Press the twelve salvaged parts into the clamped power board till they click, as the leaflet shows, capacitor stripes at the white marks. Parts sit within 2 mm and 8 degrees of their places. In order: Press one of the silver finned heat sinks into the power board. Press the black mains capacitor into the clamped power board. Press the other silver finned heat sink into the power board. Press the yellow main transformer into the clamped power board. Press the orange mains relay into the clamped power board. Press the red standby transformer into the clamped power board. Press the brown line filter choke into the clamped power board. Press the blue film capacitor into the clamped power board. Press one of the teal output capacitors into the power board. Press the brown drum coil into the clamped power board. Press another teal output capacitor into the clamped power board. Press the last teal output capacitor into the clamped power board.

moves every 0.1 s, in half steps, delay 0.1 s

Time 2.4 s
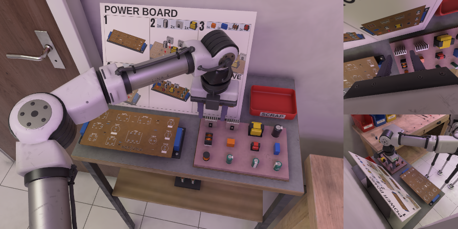C553 R517651362500600500598500480048e438592319

hold
hold
R499502502
R500516504500498500500
R499530506
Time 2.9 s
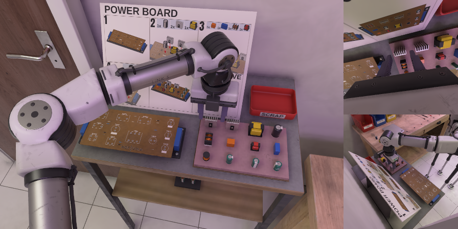C553 R517652362500600500598500480048e438592319

R500536504
R499534502500500500475
R500524500
R500512500
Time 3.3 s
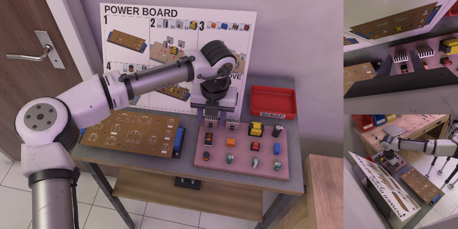C553 R517659363500600500598500481048e438596320

hold
hold
hold
hold
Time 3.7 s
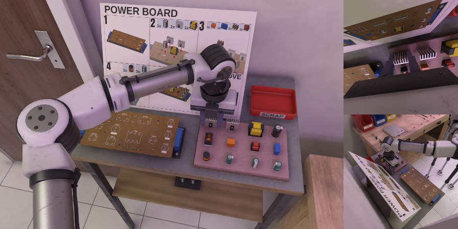C553 R517660363500600500598500481033e438597320

hold
R500490500
R497478501
R492458502e495472493
R483442502
